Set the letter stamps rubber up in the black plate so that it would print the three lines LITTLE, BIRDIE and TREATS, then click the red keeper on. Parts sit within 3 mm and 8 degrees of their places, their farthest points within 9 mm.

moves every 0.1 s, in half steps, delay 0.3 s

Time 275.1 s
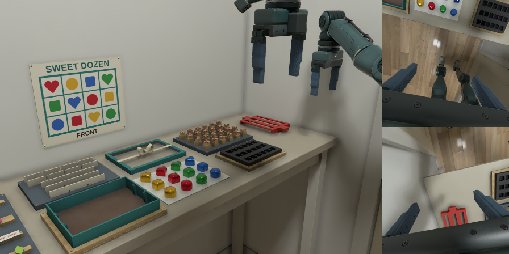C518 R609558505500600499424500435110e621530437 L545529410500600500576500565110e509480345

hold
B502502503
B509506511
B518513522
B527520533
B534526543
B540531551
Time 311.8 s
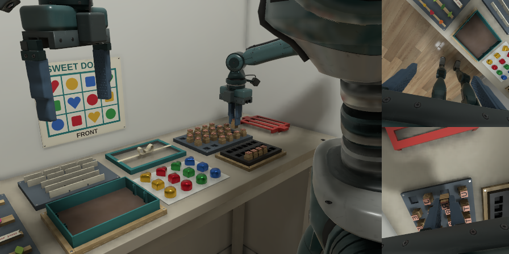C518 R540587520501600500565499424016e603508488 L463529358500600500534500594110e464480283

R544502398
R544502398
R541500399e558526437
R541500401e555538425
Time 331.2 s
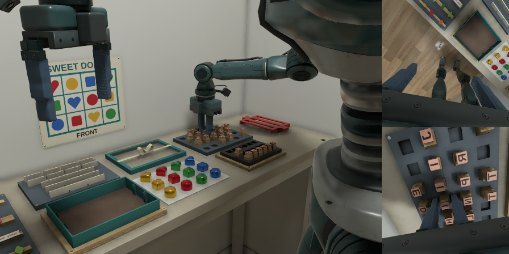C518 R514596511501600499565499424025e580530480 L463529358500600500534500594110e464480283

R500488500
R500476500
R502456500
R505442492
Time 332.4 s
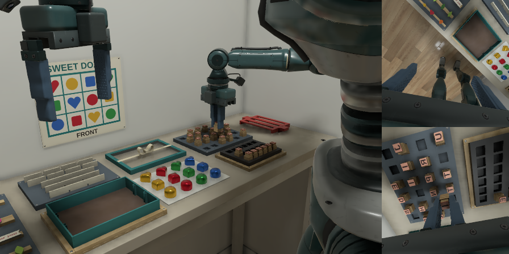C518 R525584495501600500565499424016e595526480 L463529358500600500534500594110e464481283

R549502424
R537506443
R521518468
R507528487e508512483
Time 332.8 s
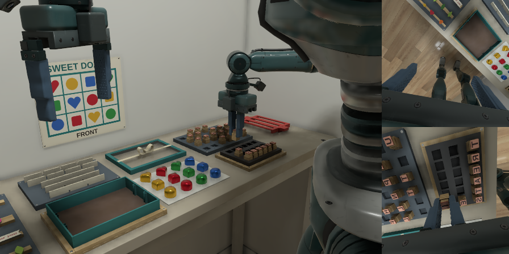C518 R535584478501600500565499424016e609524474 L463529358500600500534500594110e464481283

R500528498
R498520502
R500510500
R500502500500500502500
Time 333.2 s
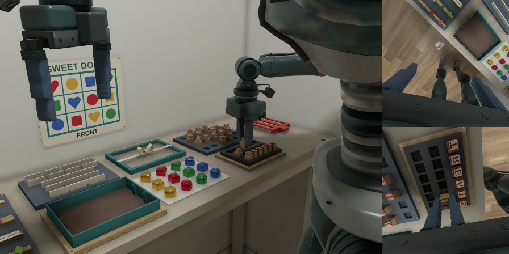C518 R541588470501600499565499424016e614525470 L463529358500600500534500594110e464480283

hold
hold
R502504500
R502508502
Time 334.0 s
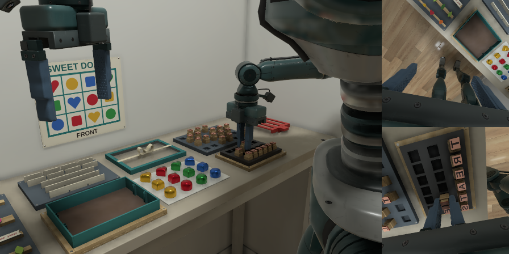C518 R541591470501600499565499424016e615525469 L463529358500600500534500594110e464480283

R500510500
R500504500500500500510
hold
hold
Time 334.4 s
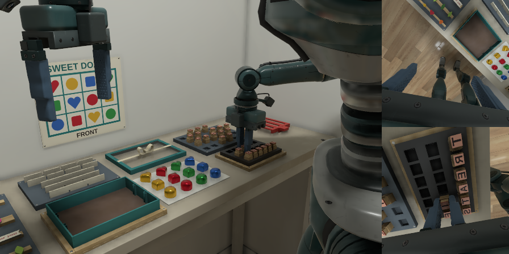C518 R541594470501600499565499424016e614527468 L463529358500600500534500594110e464480283

hold
hold
R500490500
R500478500
R498466504
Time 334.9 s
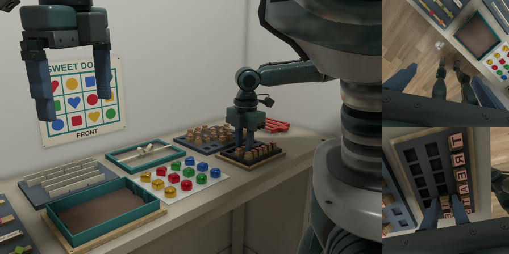C518 R541594470501600499565499424026e614527468 L463529358500600500534500594110e464480283

R493464511
R477476536
R458492560
R444500579
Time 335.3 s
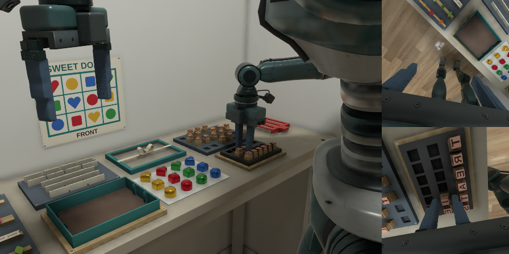C518 R541590470501600499565499424026e614525469 L463529358500600500534500594110e464480283

R440500587e433514528
R437500593
R437500593
R437500593
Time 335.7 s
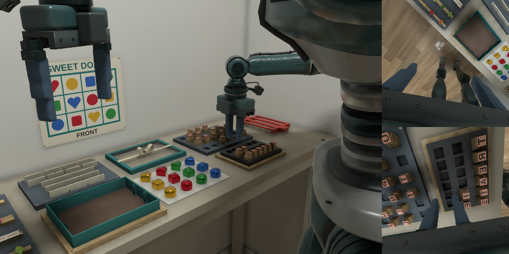C518 R533587481501600499565499424026e607525475 L463529358500600500534500594110e464480283

R437500593
R438504589502500500500
R444506581
R461508557
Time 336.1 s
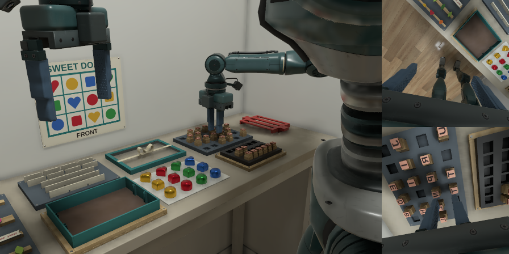C518 R520588501501600499565499424026e591527480 L463529358500600500534500594110e464480283

R477506532
R491506513
hold
hold
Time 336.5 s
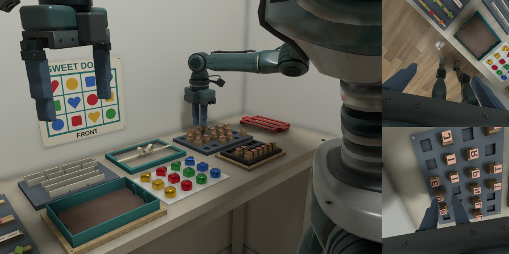C518 R509589517501600499565498424026e574527483 L463529358500600500534500594110e464480283

R500500498
R500502500
R500510500
R500520500
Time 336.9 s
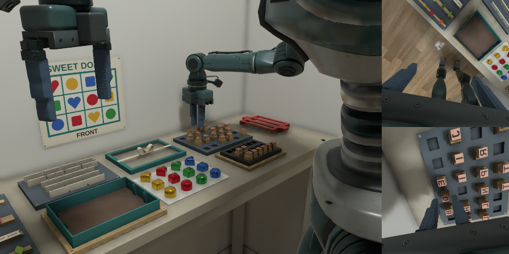C518 R507589519501600500565499424026e572527483 L463529358500600500534500594110e464480283

R500526500
R500528500
R500522498
R500512500
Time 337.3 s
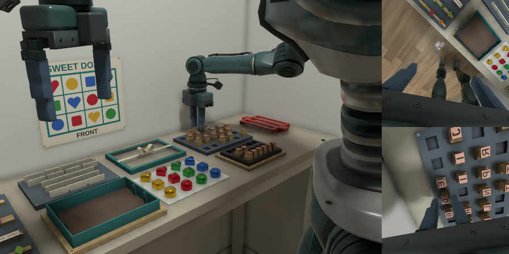C518 R507592519501600500565499424026e571527482 L463529358500600500534500594110e464480283

hold
hold
R500500500500500500473
hold
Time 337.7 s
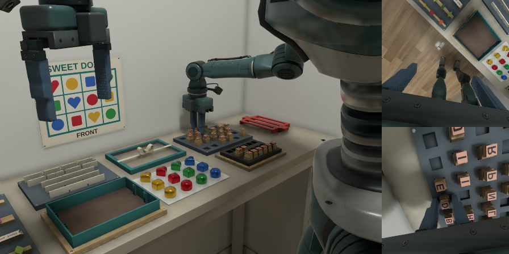C518 R507596519501600500565499424026e570529481 L463529358500600500534500594110e464480283

hold
hold
R500498500
R500490500
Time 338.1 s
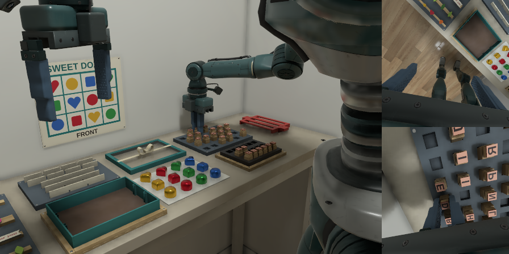C518 R507596519501600500565499424017e570529481 L463529358500600500534500594110e464480283

R500476500
R502456498
R505442494
R518452478
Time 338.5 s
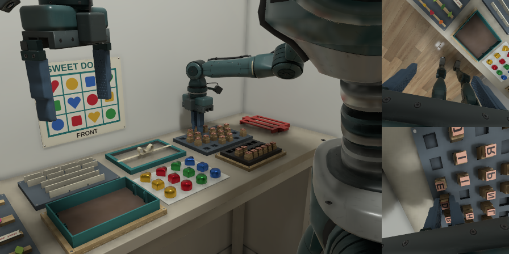C518 R507595519501600500565499424016e571528481 L463529358500600500534500594110e464480283

R534472457
R554490437
R563498423e586500486
R568500418e586498480
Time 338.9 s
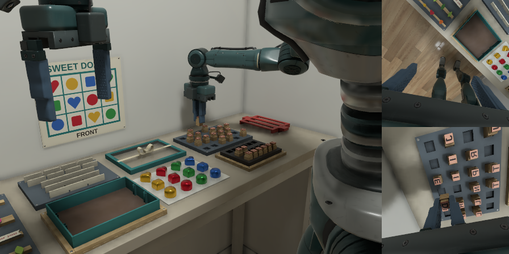C518 R510585516501600500565500424016e575526484 L463529358500600500534500594110e464480283

R570502418
R570502418
R568502416
R568502418
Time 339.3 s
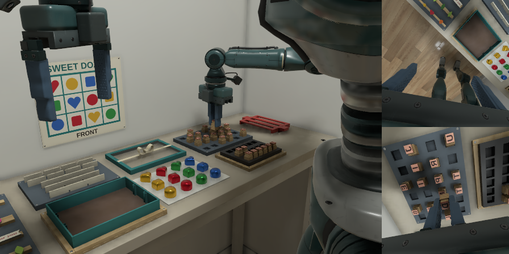C518 R523584500500600500565500424016e593525481 L463529358500600500534500594110e464480283

R565502422e570492460
R556502435
R541506450
R523518472
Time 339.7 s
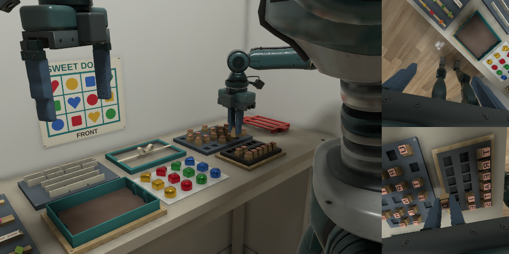C518 R538584483501600500565500424016e609522476 L463529358500600500534500594110e464480283

R509528491
R502528500
R498520500
hold
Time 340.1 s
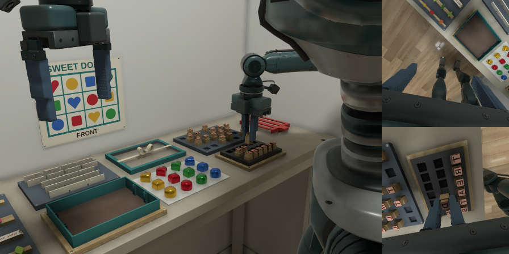C518 R545586474501600500565499424016e618521469 L463529358500600500534500594110e464480283

hold
hold
R502504500
R502510502
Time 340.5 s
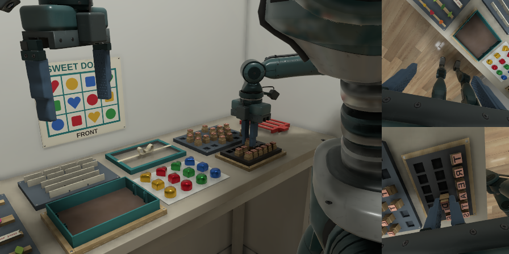C518 R545589474501600500565499424016e618523468 L463529358500600500534500594110e464480283

R502516500
R500518500
R500518500
R500514500
R500508500
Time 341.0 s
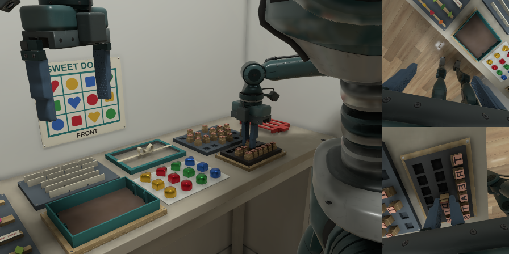C518 R545591474501600500565499424016e618523468 L463529358500600500534500594110e464480283

R500504500500500500510
hold
hold
hold
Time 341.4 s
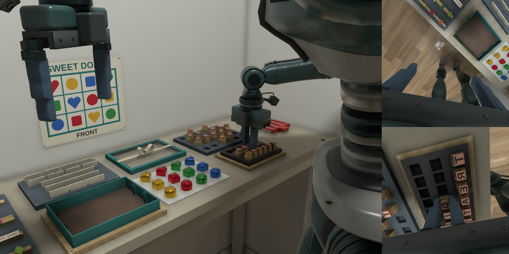C518 R545594474501600500565499424016e618524467 L463529358500600500534500594110e464480283

hold
R500492500
R500480502
R500468504
R497462510
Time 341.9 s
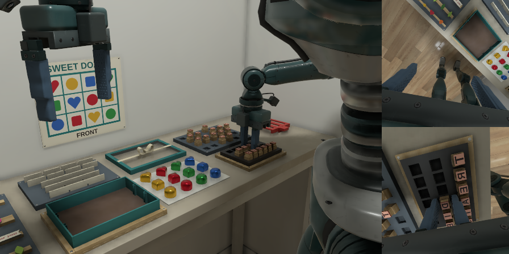C518 R545594474501600500565499424026e618524467 L463529358500600500534500594110e464480283

R491474531
R483490559
R476498584
R473500596e463500529
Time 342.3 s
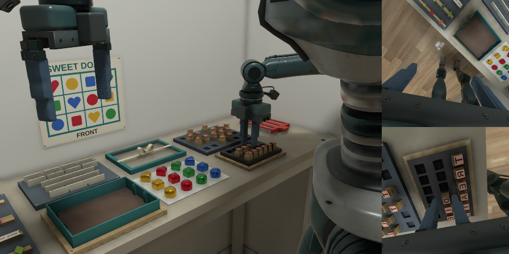C518 R545589475501600500565499424026e618522469 L463529358500600500534500594110e464480283

R473500600
R473502600
R473504598
R476506588
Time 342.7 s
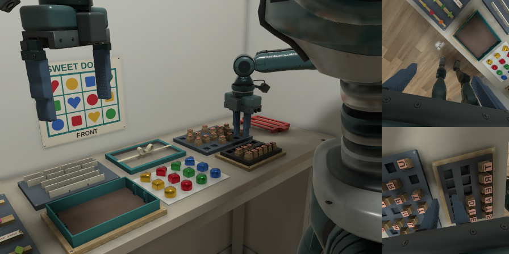C518 R540587491501600499565499424026e612521475 L463529358500600500534500594110e464480283

R482506561
R491506533
R497504514
hold
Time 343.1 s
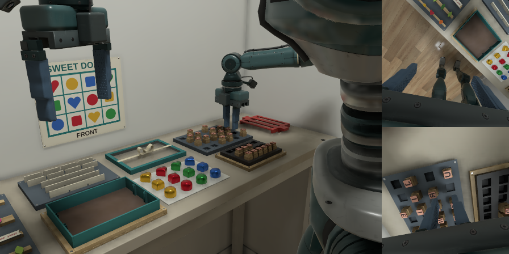C518 R535588511501600499565499424026e602520481 L463529358500600500534500594110e464480283

hold
hold
R500510500
R500520500
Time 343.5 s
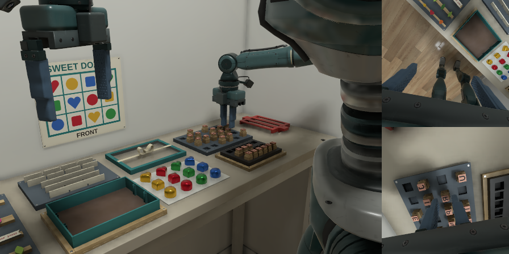C518 R534589515501600499565499424026e599521482 L463529358500600500534500594110e464480283

R500528500
R500528500
R500520500
R500510500
hold
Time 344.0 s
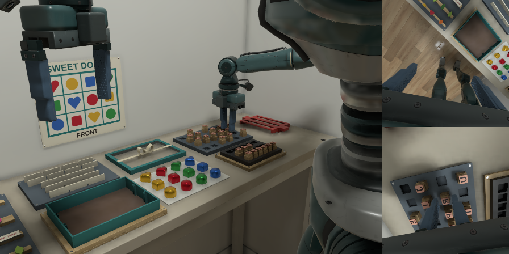C518 R534593515501600499565499424026e598522482 L463529358500600500534500594110e464480283

hold
R500500500500500500473
hold
hold
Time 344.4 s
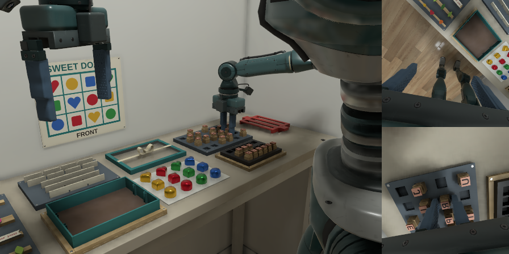C518 R534595515501600500565499424026e597523481 L463529358500600500534500594110e464480283

hold
R500498500
R500488500
R500476498
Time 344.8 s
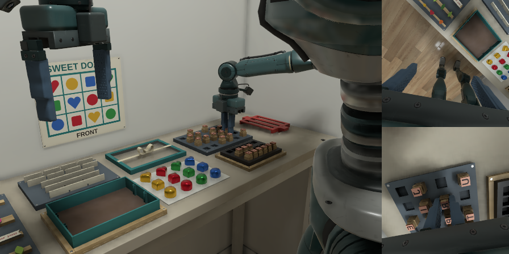C518 R534596515501600500565499424017e597523481 L463529358500600500534500594110e464480283

R502454496
R505442490
R515454467
R526476440e544494482
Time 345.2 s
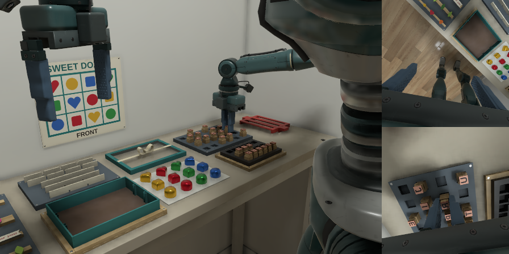C518 R534592515501600500565499424016e598522481 L463529358500600500534500594110e464480283

R536492417
R541500401
R544502396
R542502397
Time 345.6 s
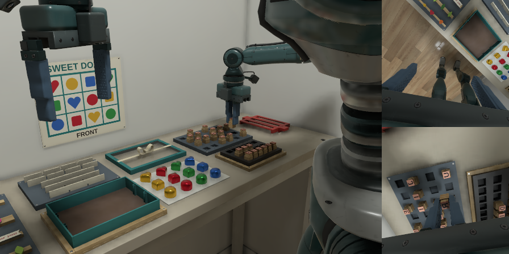C518 R537584506501600500565500424016e605518481 L463529358500600500534500594110e464480283

R536502411
R529504430
R516516459
R505528484
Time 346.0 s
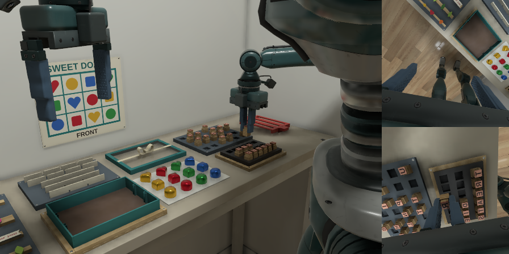C518 R546584485501600500565499424016e618518472 L463529358500600500534500594110e464480283

R500528498
R500522500
hold
R500504500
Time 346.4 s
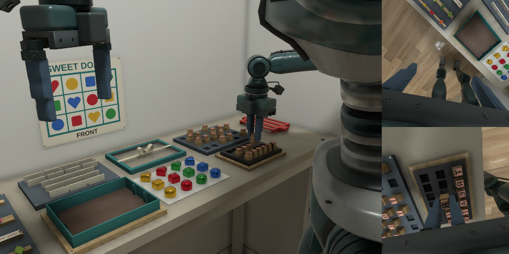C518 R549588477501600500565499424016e622519468 L463529358500600500534500594110e464480283

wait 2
R500502502
R502508502
R502514500
R500518500
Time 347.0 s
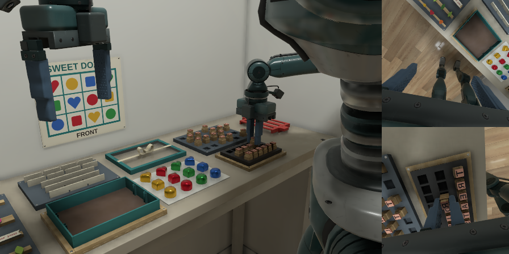C518 R549590477501600500565499424016e621520467 L463529358500600500534500594110e464480283

R498516500
R500514500
R500510500
R500506500500500500510
